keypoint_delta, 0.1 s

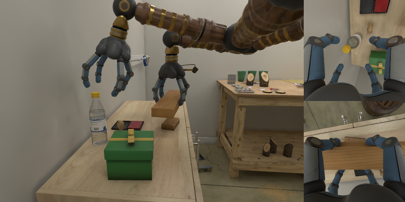R 90 232 908, 0 100 -1, -88 -1 -48, 117, tips 0 -70 178, 65 -6 178, -6 67 179, -66 7 178. L -177 124 728, -31 95 4, 75 22 62, 125, tips 0 73 179, 72 0 179, 0 -72 179, -72 0 179. Camera 370, 0 25 97, 100 2 0

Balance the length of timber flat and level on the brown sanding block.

R501516501486500492512500506t498523496i471524492m526470492r530474491 L500500500503501503496499497t500500500i500500500m500500500r500500500
